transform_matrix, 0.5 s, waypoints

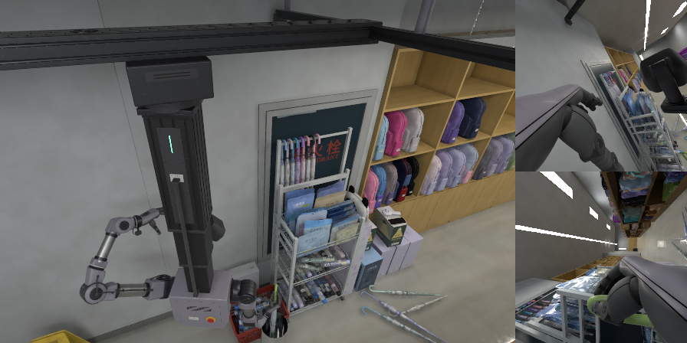R 366 -392 734, 73 0 68, 0 -100 0, 8, tips 15 34 124, 21 58 125, 5 57 125, -11 53 122, -30 54 109. L 202 214 1524, 34 -47 -81, -69 46 -56, 96, tips 15 12 123, 26 -105 124, 5 -106 125, -16 -106 122, -40 -102 103. Base. Camera -884 -324 2579, 84 5 -55, 6 -100 1
right matrix: -0.684 0.005 0.729 0.366 -0.004 -1.000 0.003 -0.392 0.729 -0.001 0.684 0.734; gripper: 0.008; thumb: 0.015 0.034 0.124; index: 0.021 0.058 0.125; middle: 0.005 0.057 0.125; ring: -0.011 0.053 0.122; little: -0.030 0.054 0.109
left matrix: -0.637 -0.693 0.337 0.202 -0.751 0.460 -0.474 0.214 0.174 -0.555 -0.813 1.524; gripper: 0.096; thumb: 0.015 0.012 0.123; index: 0.026 -0.105 0.124; middle: 0.005 -0.106 0.125; ring: -0.016 -0.106 0.122; little: -0.040 -0.102 0.103
base: 0.000 0.000 0.000

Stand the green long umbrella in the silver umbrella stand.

right matrix: -0.682 0.005 0.732 0.366 -0.005 -1.000 0.002 -0.392 0.732 -0.002 0.682 0.732; gripper: 0.011; thumb: 0.015 0.033 0.124; index: 0.021 0.059 0.125; middle: 0.005 0.059 0.125; ring: -0.011 0.054 0.122; little: -0.030 0.055 0.109
left matrix: -0.637 -0.693 0.337 0.202 -0.751 0.460 -0.475 0.214 0.174 -0.555 -0.813 1.524
